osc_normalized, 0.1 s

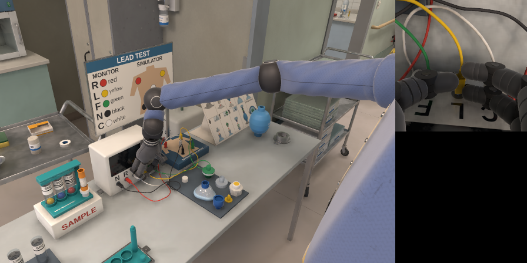R 911 8 53, 24 1 -97, -11 99 -1, 3, tips 0 -15 159, 15 9 161, -15 12 162. Base. Camera 31 584 862, 61 -61 -50, -69 -72 2

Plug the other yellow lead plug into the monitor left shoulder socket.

[0.013, 0.004, -0.001, 0.000, 0.000, 0.000, 1.00, 0.000, 0.000, 0.000, 0.000, 0.000, 0.000, 0.000, 0.000, 0.000, 0.000, 0.000, 0.000]
